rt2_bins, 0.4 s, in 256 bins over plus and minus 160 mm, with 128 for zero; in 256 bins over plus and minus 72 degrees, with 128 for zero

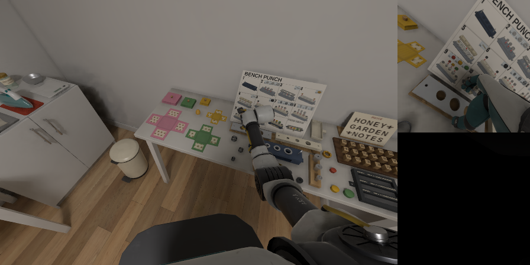R 605 -416 856, 2 -1 -100, 87 -50 2, 67, tips 15 5 124, 24 88 126, 7 88 125, -10 40 66, -21 39 60. Base. Camera 71 -17 1517, 63 -11 -77, -17 -99 0

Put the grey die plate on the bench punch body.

0 127 128 125 128 128 128 76 128 128 128 128 128 128 128 128 128 128 128 128 128 128 128 128 128 128
